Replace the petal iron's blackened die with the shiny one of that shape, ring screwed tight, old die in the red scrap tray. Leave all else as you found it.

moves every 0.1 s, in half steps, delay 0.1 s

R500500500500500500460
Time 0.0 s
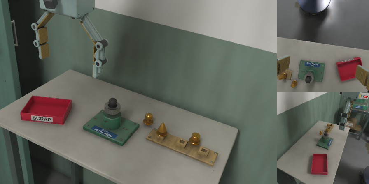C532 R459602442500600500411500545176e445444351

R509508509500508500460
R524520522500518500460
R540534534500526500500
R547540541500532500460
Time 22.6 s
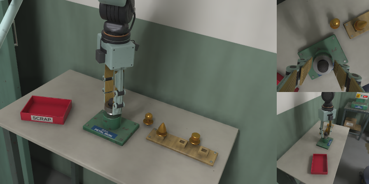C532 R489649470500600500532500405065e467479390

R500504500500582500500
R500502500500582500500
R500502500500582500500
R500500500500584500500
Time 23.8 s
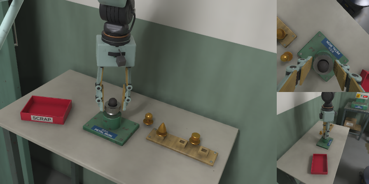C532 R489649470500600500400500507065e467480391

R500498500500584500500
R500500500500582500500
R500500500500582500500
R500500500500582502500
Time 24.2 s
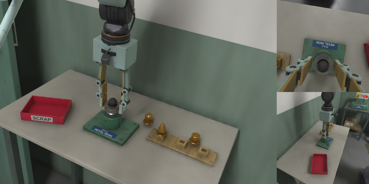C532 R489649470500600500418500558065e467480391

R500500500500582502500
R500500500500584500500
R500500500500584500500
R500500500500582500500
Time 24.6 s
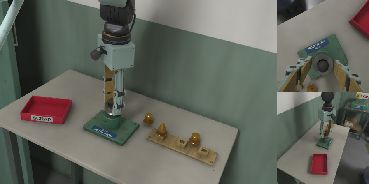C532 R489649470500600500468500595065e467480391

R500500500500582500500
R500500500500582500500
R500500500500582500500
R500500500500584500500
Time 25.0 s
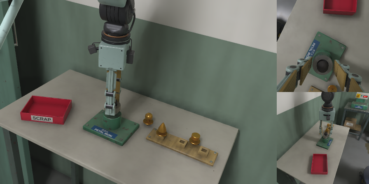C532 R489649470500600500529500596065e467480391

R500500500500584500500
R500500500500582500500
R500500500500562500460
R500500500500528500460
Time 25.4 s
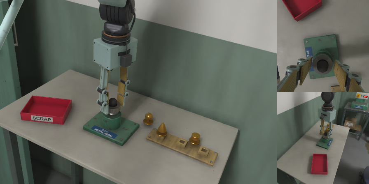C532 R489649470500600500576500565065e467480391

R500500500500496500460
R500500500500478500500
R500500502500458500460
R500498502500436500490
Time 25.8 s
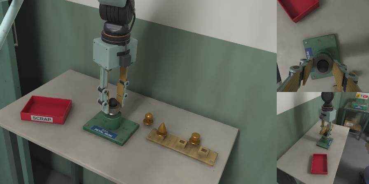C532 R489649469500600500567500575055e467480391

R500496502500420500490
R500496500500416500490
R500494500500416500500
R500494502500416500500
